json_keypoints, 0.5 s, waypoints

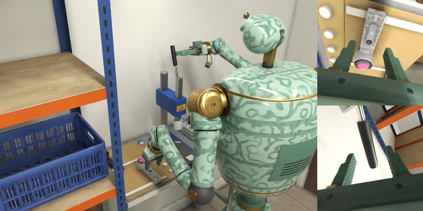R 542 82 485, 5 100 -7, -96 7 28, 55. L 279 345 65, 28 5 -96, -20 98 -1, 52. Base. Camera -699 732 930, 81 -35 -47, -39 -92 0
{"right": {"points": [536.1, -37.2, 492.8, 577.8, 79.9, 474.5, 506.3, 84.8, 495.2]}, "left": {"points": [244.9, 339.3, 180.2, 271.8, 380.1, 64.9, 286.0, 310.0, 65.6]}, "base": [0.0, 0.0, 0.000]}

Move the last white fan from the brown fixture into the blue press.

{"right": {"points": [536.3, -37.2, 492.7, 578.0, 79.9, 474.4, 506.6, 84.9, 495.1]}, "left": {"points": [263.0, 341.6, 120.8, 289.3, 382.5, 5.4, 303.9, 312.5, 6.0]}, "base": [-0.1, 0.0, 0.000]}
